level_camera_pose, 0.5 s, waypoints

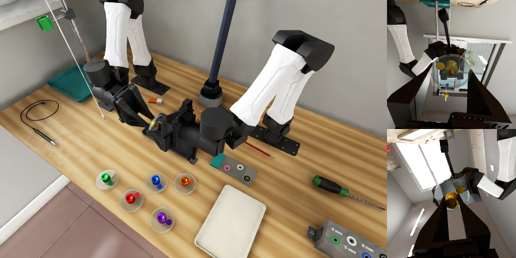R -124 459 399, 84 0 -55, 54 -10 83, 24. L -104 457 385, -84 0 54, -54 -13 -83, 69. Camera 634, 0 77 64, 100 1 0
R469615350584500445554490583024 L474614346416500554446487417069

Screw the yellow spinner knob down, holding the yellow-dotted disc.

R470614351584499446518406529020 L474614346416500555481406472059
